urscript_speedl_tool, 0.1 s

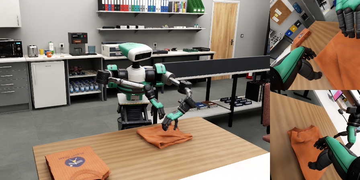R 169 687 1807, -11 99 4, 88 12 -46, 60, tips 15 9 124, 21 84 125, 4 84 125, -12 85 122, -28 87 109. L 238 700 1612, -12 99 -2, 96 12 25, 61, tips 15 -9 124, 21 -84 125, 4 -84 125, -13 -85 122, -27 -87 109. Base. Camera 819, 0 26 97, 100 -1 0

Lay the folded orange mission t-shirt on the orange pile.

speedl(in_tool([-0.044, -0.011, 0.007, -0.06, 0.05, 0.47]), a=5) # right
rq_move(95) # right
set_thumb([0.000, 0.000, 0.000]) # right
set_index([0.000, 0.000, 0.000]) # right
set_middle([0.000, 0.000, 0.000]) # right
set_ring([0.000, 0.000, 0.000]) # right
set_little([0.000, 0.000, 0.000]) # right
speedl(in_tool([-0.017, -0.021, 0.014, -0.12, -0.01, -0.06]), a=5) # left
rq_move(95) # left
set_thumb([0.000, 0.000, 0.000]) # left
set_index([0.000, 0.000, 0.000]) # left
set_middle([0.000, 0.000, 0.000]) # left
set_ring([0.000, 0.000, 0.000]) # left
set_little([0.000, 0.000, 0.000]) # left
set_base([0.000, 0.000, 0.00])
